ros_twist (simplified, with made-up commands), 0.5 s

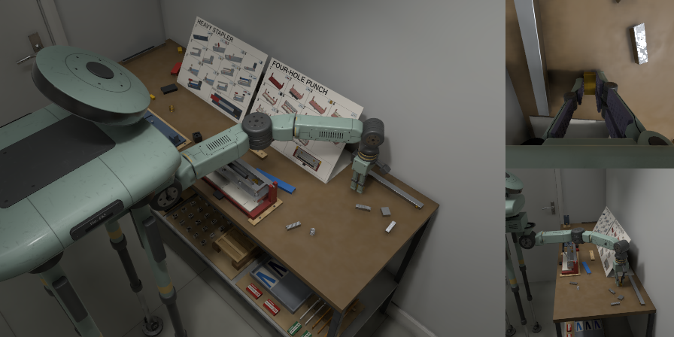R 814 -334 23, 0 0 -100, -100 -9 0, 19. Base. Camera -174 -803 1201, 48 49 -73, 71 -70 0

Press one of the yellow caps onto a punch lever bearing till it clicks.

twist: {linear: {x: -0.001, y: 0.001, z: 0.056}, angular: {x: 0.00, y: 0.00, z: 0.00}}
gripper: {position: 0.000}
cmd_vel: {linear: {x: 0.000, y: 0.000}, angular: {z: 0.000}}
